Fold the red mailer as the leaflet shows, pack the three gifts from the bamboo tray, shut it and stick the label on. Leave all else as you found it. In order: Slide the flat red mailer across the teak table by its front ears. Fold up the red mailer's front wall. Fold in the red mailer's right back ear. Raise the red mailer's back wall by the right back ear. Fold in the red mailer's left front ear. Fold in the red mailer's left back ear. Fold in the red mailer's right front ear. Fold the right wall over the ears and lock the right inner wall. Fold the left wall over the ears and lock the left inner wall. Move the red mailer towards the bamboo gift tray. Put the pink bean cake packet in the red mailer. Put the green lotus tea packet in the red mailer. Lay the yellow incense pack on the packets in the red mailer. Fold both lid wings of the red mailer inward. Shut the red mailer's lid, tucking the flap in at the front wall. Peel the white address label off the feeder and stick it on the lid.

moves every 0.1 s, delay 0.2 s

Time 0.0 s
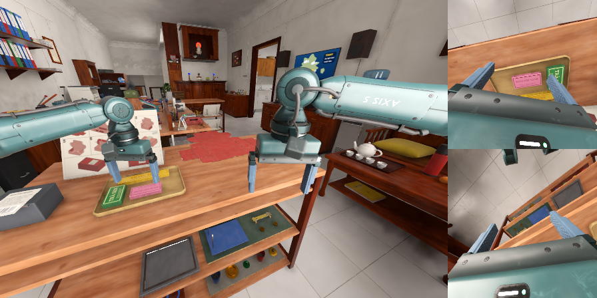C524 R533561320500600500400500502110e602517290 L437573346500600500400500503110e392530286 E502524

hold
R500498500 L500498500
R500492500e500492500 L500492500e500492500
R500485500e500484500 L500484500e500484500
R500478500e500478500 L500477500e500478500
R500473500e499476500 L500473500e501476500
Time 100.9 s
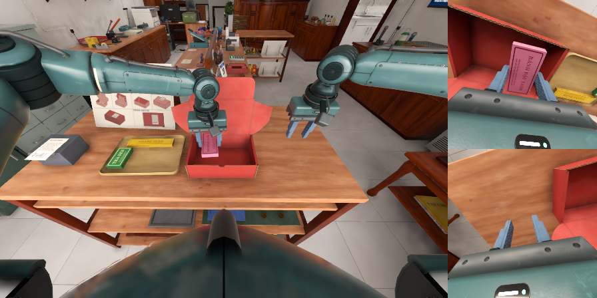C546 R561583343500599514400500499040e617523286 L497595346499599510400500494054e431523308 E500546

L542501505500505499500e539506504
L520500502e518502501
Le504501500
hold
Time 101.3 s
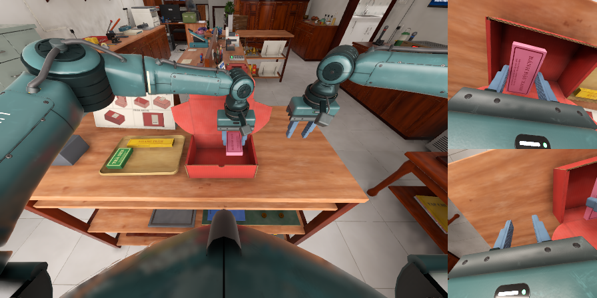C546 R561583343500599514400500499040e617523286 L514596348500599510400500500054e447525310 E500546

L500500500
hold
hold
L499515507
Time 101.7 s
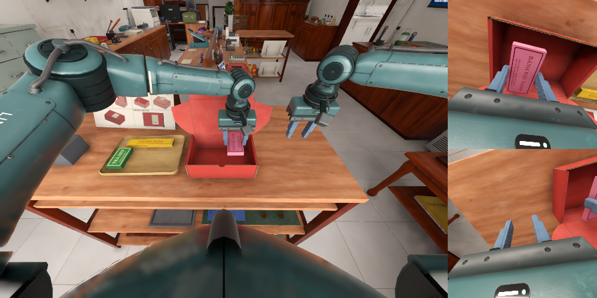C546 R561583343500599514400500499040e617523286 L514596348501599510400501500054e446525310 E500546

L499530512500499501500
L499539512
L500537508
L500536503
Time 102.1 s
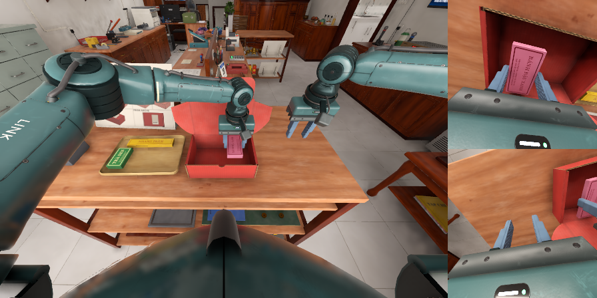C546 R561583343500599514400500499040e617523286 L514606351500600510400500499054e449532311 E500546

R500500500 L500532501
L500524500e504510500
L500515500
L500507500
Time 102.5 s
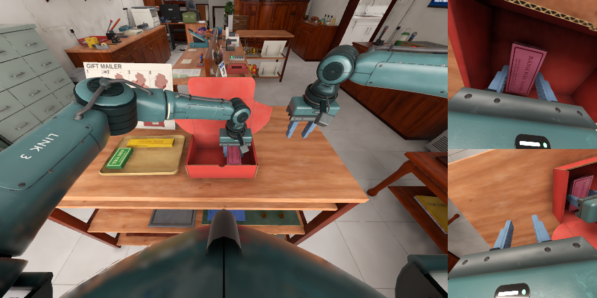C546 R561583343500599514400500499040e618523286 L514619352500599510400500499054e451540312 E500546

hold
hold
hold
L500500500500500500519
hold
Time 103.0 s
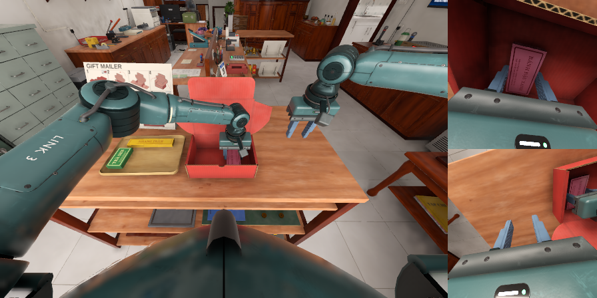C546 R561583343500599514400500499040e617523286 L514621352500599511400500499054e451540312 E500546

hold
hold
hold
hold
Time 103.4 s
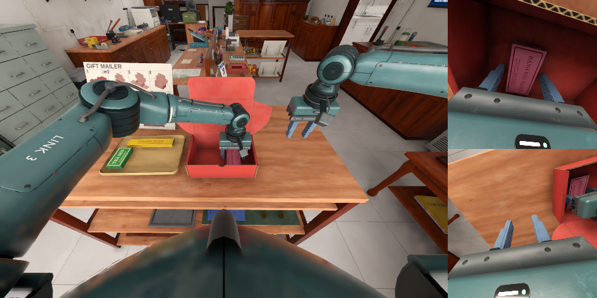C546 R561583343500599514400500499040e617523286 L514621352500599511400500499073e451540312 E500546

L500488499
L500466497
L499448497
L498442495e490468497
L487452494e482471496
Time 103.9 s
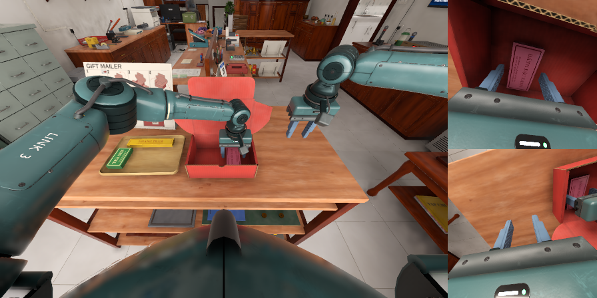C546 R561583343500599514400500499040e617523286 L514612351500599511400500500073e449534312 E500546

L469468493e466476494
L452484493e453485493
L444494493e448491490
L443499493e448495487
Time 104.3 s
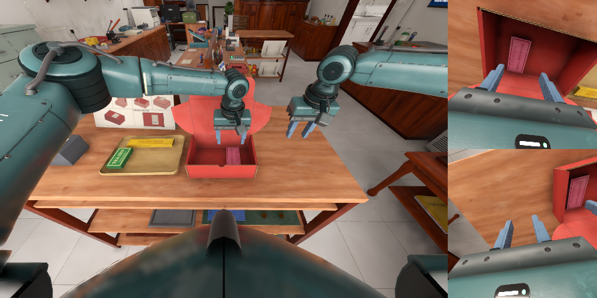C546 R561583343500599514400500499040e617523286 L502594349500599511400500499073e436524309 E500546

L443501493e449498484
L443500493e451499481
L444501493499500500500e454500478
L444501494e456502475
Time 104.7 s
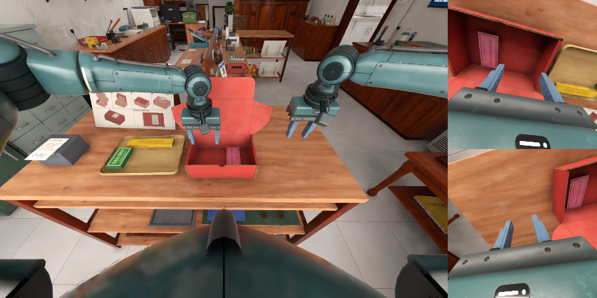C546 R561583343500599514400500499040e618523286 L479594346500599511400500499073e414523302 E500546

L443501494e459502473
L443503495
L443504498
L443505500
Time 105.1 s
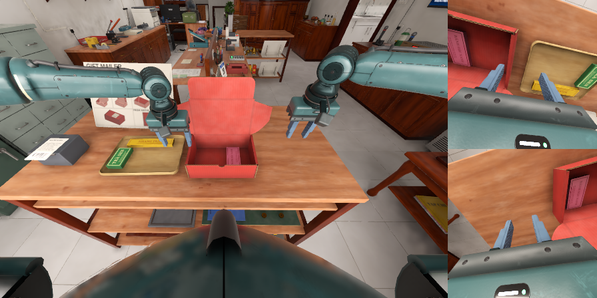C546 R561583343500599514400500499040e618523286 L458594343500599511400500500073e397523291 E500546

L443506502
L444507504e478508475
L444509506e482508478
L445509507e485507480
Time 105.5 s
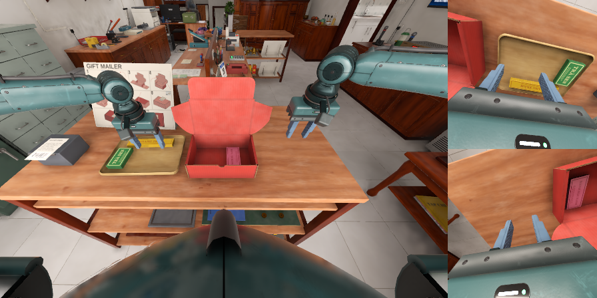C546 R561583343500599514400500499040e618523286 L434596344500599510400500500073e385528279 E500546

L444510507500500500500
L444509508
L444509508
L456508505
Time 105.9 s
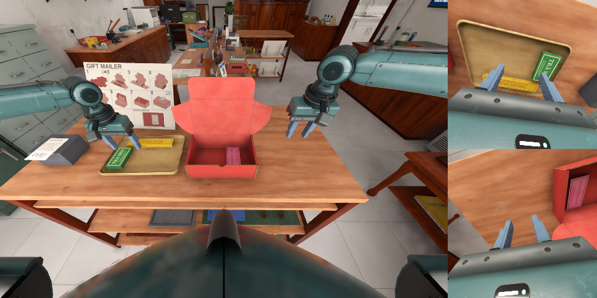C546 R561583343500599514400500499040e618523286 L408600347501599510400501500073e379532272 E500546

L478504502
hold
L501499501
hold
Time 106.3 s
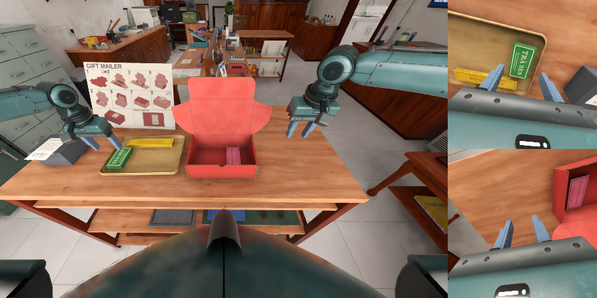C546 R561583343500599514400500499040e618523286 L396602348501599510400501500073e378534270 E500546

hold
hold
L502516504
L504533508500501500500e507505513
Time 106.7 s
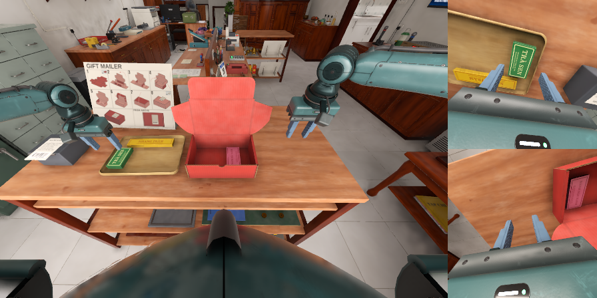C546 R561583343500599514400500499040e617523286 L396603349500599511400500500073e378534270 E500546

L503539508
L502532505
L503520501
L505509500
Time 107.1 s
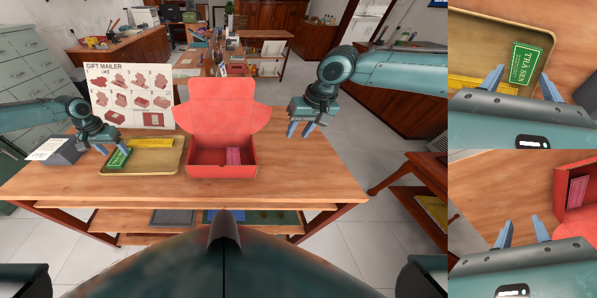C546 R561583343500599514400500499040e617523286 L397616351500599510400500501073e381537275 E500546

L504506500
L501507500
L499506500
hold
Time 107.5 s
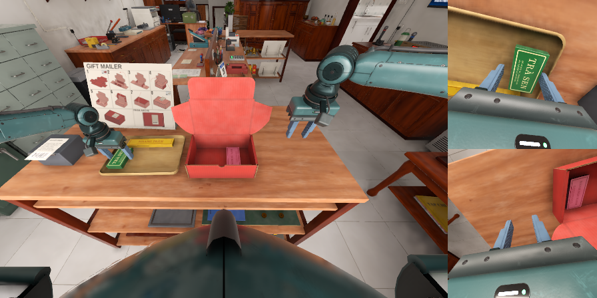C546 R561583343500599514400500499040e617523286 L399620351500599510400500500073e381538276 E500546

hold
hold
L500500500500500500460
L500500500500500500460
L500500500500500500460
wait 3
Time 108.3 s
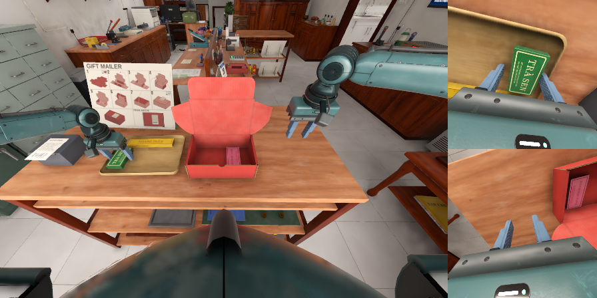C546 R561583343500599514400500499040e617523286 L399620351500599511400500501073e381539277 E500546

L500500500500500500460
L500500500500500500460
L500500500500500500490
L500500500500500500490
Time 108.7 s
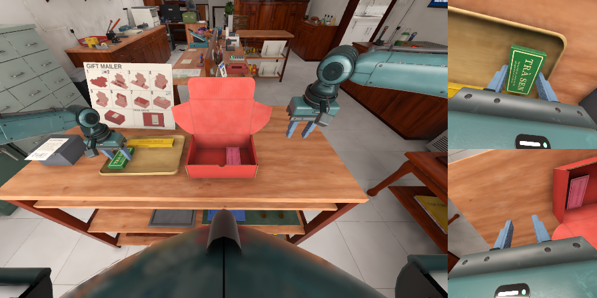C546 R561583343500599514400500499040e617523286 L399620351500599510400500501056e381539277 E500546

L500490500500500500490
L501473500
L504458500
L509454498e497483492
L520461496e500484497
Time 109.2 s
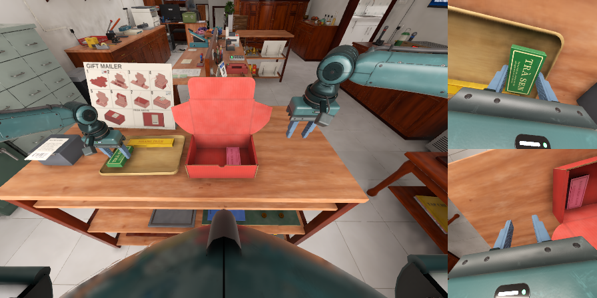C546 R561583343500599514400500499040e618523286 L399611351500599511400500500056e380536274 E500546

L534471493e503487502
L546482492e506490507
L551489491e508491510
L553493490e511492514
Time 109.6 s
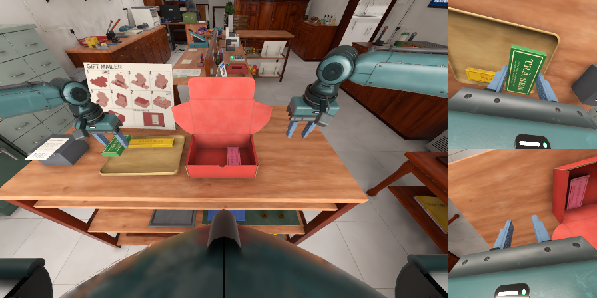C546 R561583343500599514400500499040e618523286 L409599349500599511400500500056e381530275 E500546

L553494490e513492516
L554495491e517491520
L553496494500499500500
L554497497
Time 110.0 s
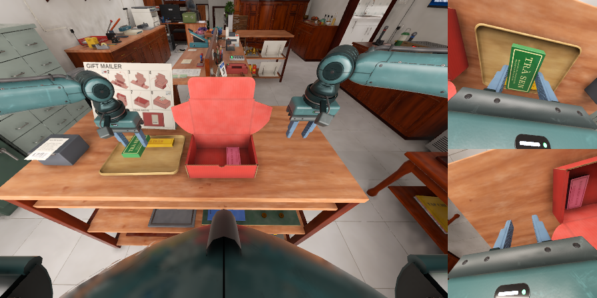C546 R561583343500599514400500499040e617523286 L431596345500599511400500500056e387526281 E500546

L554498500
L554499503e534493528
L554500506e537494527
L553501507e541497527
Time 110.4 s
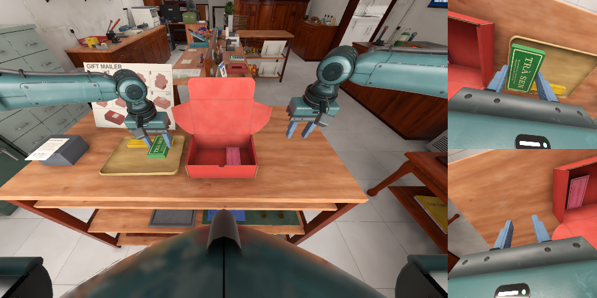C546 R561583343500599514400500499040e618523286 L457595344500599510400500499056e399524293 E500546

L553502509e542500525
L553502510e545501523
L553502510e546503520
L542502508e537504514
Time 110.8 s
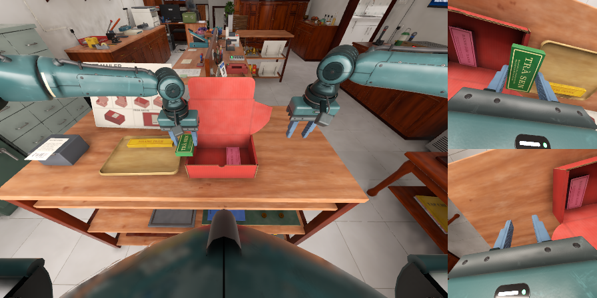C546 R561583343500599514400500499040e617523286 L476595347500599510400500499056e416523304 E500546

L521500504
L504500501
hold
hold
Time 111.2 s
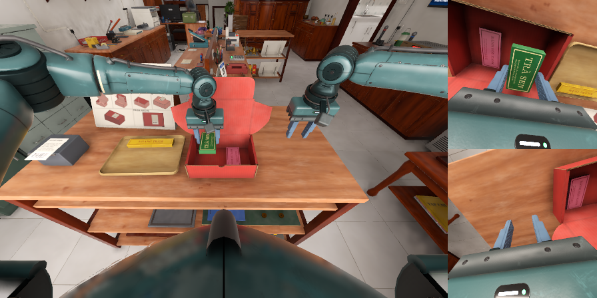C546 R561583343500599514400500499040e617523286 L490596350500599510400500499056e426524307 E500546

L500500500
hold
L500508500
L500524501
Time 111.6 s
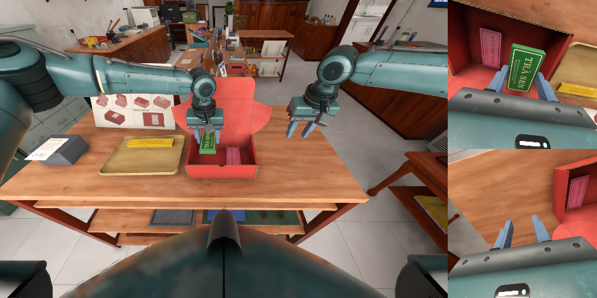C546 R561583343500599514400500499040e617523286 L490596350500599511400500499056e426524307 E500546

L500536501
L500538501
L500536500e506516504
L500533500
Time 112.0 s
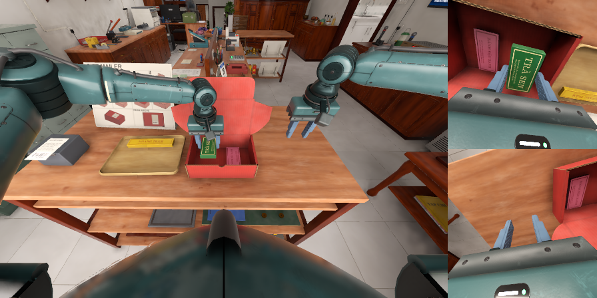C546 R561583343500599514400500499040e618523286 L490606350500599510400500500056e427531309 E500546

L500527500
L500519500
L500511500
hold
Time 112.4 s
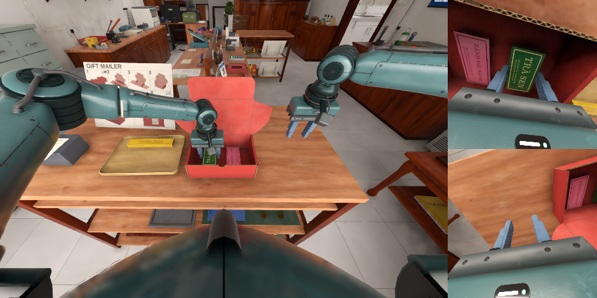C546 R561583343500599514400500499040e617523286 L490619350500599510400500500056e429536310 E500546

hold
L500507500500500500512
hold
L500503500
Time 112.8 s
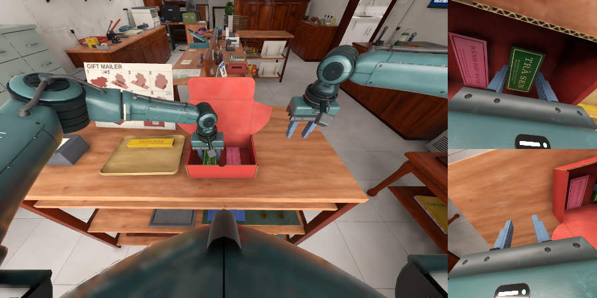C546 R561583344500599514400500499040e618523286 L490620350500599510400500500061e429537310 E500546

hold
L500495500
L500478499
L500458497e493476496
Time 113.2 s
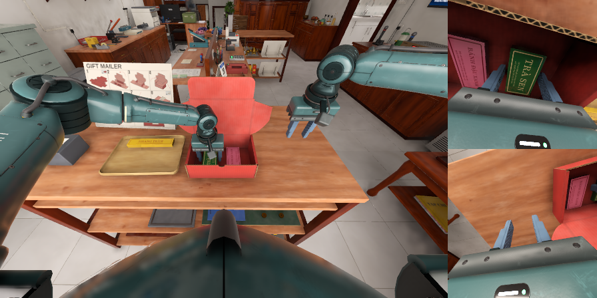C546 R561583343500599514400500499040e618523286 L490621350500599510400500500068e429537310 E500546

L500446496e492469494
L497448495e490471492
L483459493499503500500e479478489
L466472491499505500500e465485484
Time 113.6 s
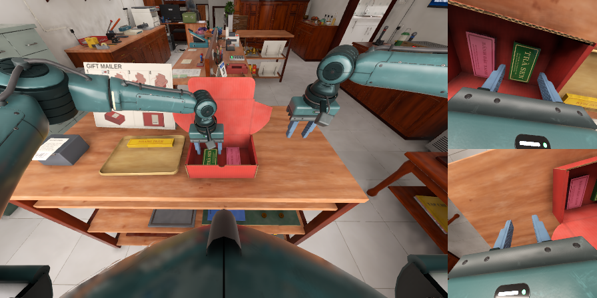C546 R561583343500599514400500499040e617523286 L490604349500599511400500499068e425526308 E500546

L454486491500507500500e458493481
L449496490500508500500e456499478
L448501492500510500500e456502475
L448501494500511500500
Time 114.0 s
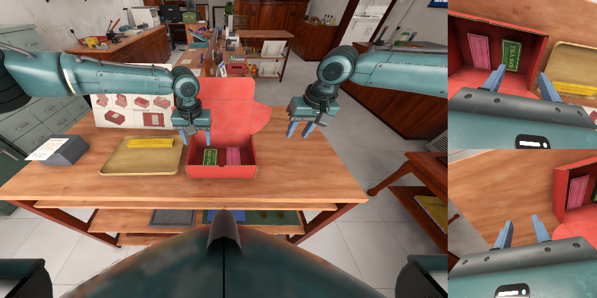C546 R561583343500599514400500499040e618523286 L473594345501599511400500509068e409522300 E500546

L452502498499514500500
L457503503499517501500
L465504508500518501500
L471504510500519500500
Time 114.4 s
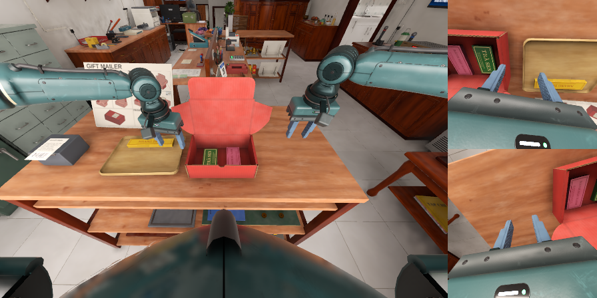C546 R561583343500599514400500499040e618523286 L455594343503599510403501525068e394525290 E500546

L475504512500519500500
L478504513500519500500
L481504514500519500500e499504500
L483504515500518500500e501503502
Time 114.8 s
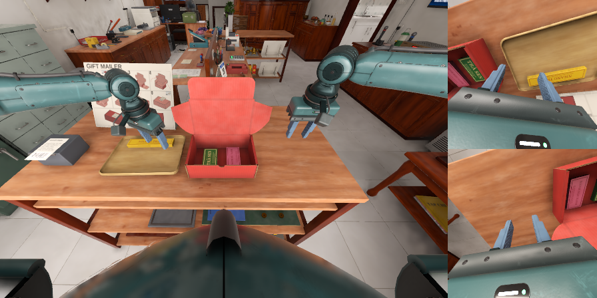C546 R561583343500599514400500499040e618523286 L443596348506599509414500550068e390529286 E500546

L485504515500518501500e503504504
L485505515501519501500e503504504
L486504516501519500500
L487504516500519500500
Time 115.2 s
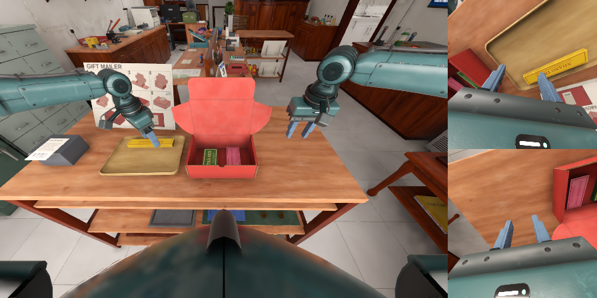C546 R561583343500599514400500499040e618523286 L436598354507599507430500572068e391530287 E500546

L487504516500519500500
L486504515500518500500
L486504515500518500500
L487504516501519500500
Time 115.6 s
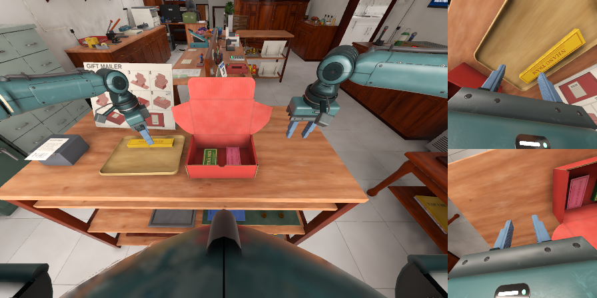C546 R561583343500599514400500499040e617523286 L430599360509599505452500588068e393533290 E500546

L487504516501519500500
L486504516500519500500
L486505516500518500500
L487504515500517500500
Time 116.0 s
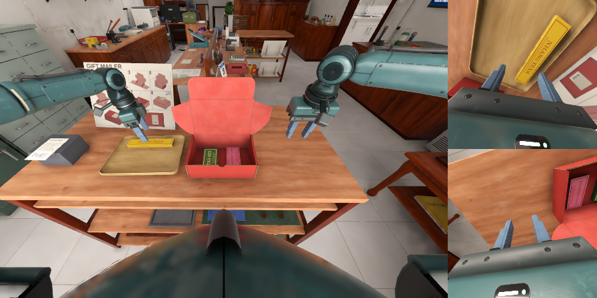C546 R561583343500599514400500499040e618523286 L423601368511599502481500598068e398536294 E500546

L492503509501511501500
L497500503501505501500
L499500500
hold
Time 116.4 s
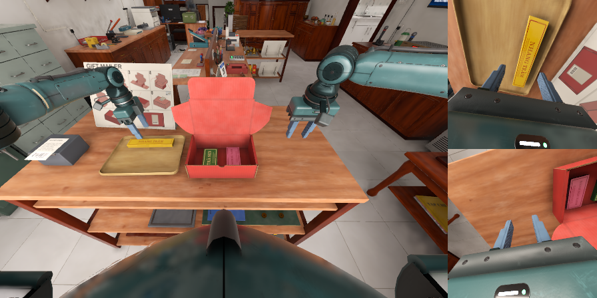C546 R561583343500599514400500499040e617523286 L420602372510599500497500600068e401538297 E500546

hold
hold
L502516504500500500492e507505505
L504531508e513513509
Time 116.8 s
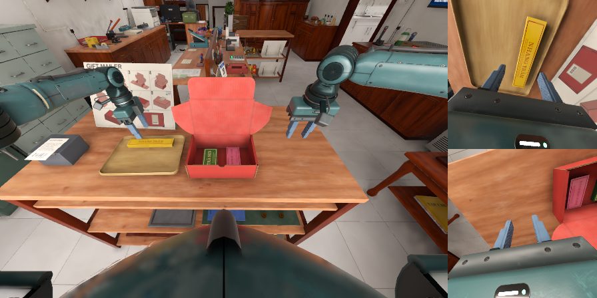C546 R561583343500599514400500499040e617523286 L420603372510599501497500600068e401538298 E500546

L504537507e514517509
L501532504
L500525501
L500519500
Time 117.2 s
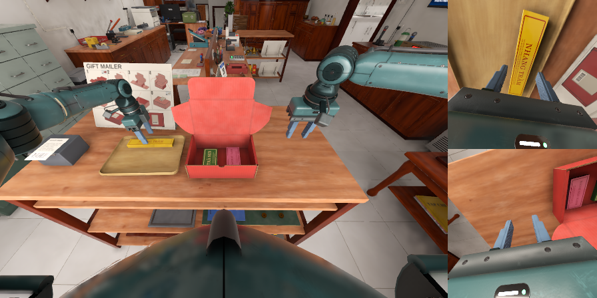C546 R561583343500599514400500499040e617523286 L421616374510599500498500600060e406545301 E500546

L500510501
hold
hold
hold
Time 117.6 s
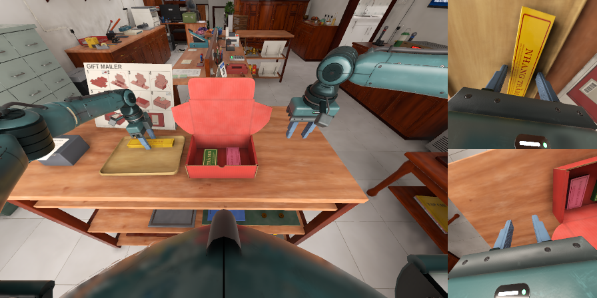C546 R561583343500599514400500499040e618523286 L421621374510599500498500600060e408548301 E500546

L500500500500500500460
L500500500500500500460
L500500500500500500460
L500500500500500500460
L500500500500500500460
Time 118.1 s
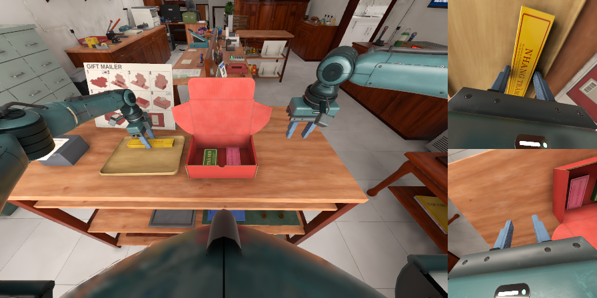C546 R561583343500599514400500499040e618523286 L421621374510599500498500600041e408548301 E500546

L500500500500500500490
L500490500500500500490
L500472500500500500490
L502457497
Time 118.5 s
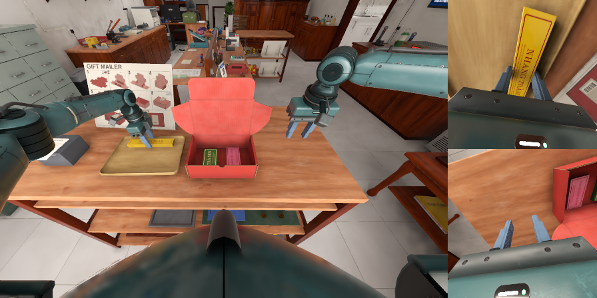C546 R561583343500599514400500499040e618523286 L421618374510599500498500600040e407547301 E500546

L506453492
L514460482e482475488
L523471471e478476482
L529482461
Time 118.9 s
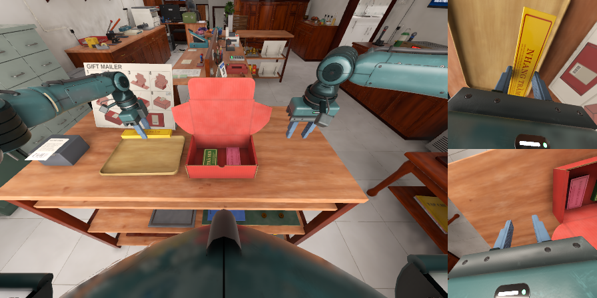C546 R561583343500599514400500499040e618523286 L424602371510599501497499600040e401537297 E500546

L533489457499501499500
L535493457
L539494459
L543495464e499491497
